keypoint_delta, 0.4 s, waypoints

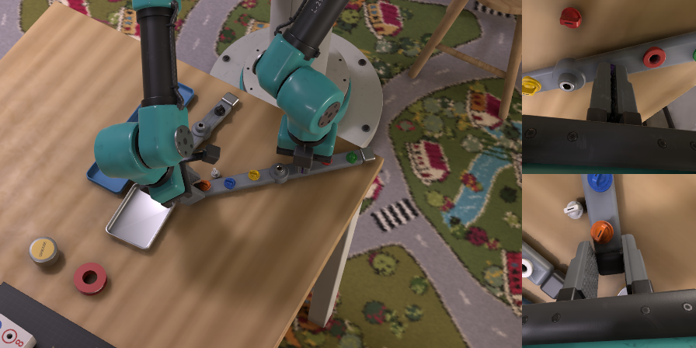R -97 1279 705, 48 87 12, 25 0 -97, 27. L 104 1264 753, 0 100 0, 98 0 -20, 3. Camera 1301, 2 87 50, 100 -2 0

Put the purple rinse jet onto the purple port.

R500500500507500474493500527 L500501500515500486485500514
